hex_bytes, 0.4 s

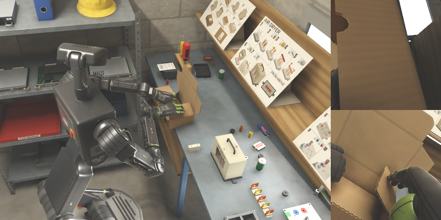R 92 1187 1278, 38 87 33, 79 -49 37, 96, tips 15 -13 123, 21 108 123, 4 106 125, -12 107 122, -28 103 103. L 97 1253 1455, 52 63 58, -77 5 64, 0, tips 7 -38 123, 20 -51 124, 5 -52 125, -12 -52 122, -30 -52 110. Base. Camera 2121, 3 67 74, 100 -4 0

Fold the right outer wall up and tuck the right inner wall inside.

7F07BA88795753367F00080080080080D7F1808800800800800800800800800800800804802800800800FFF800800800800800800800800800800800800800800800800800800
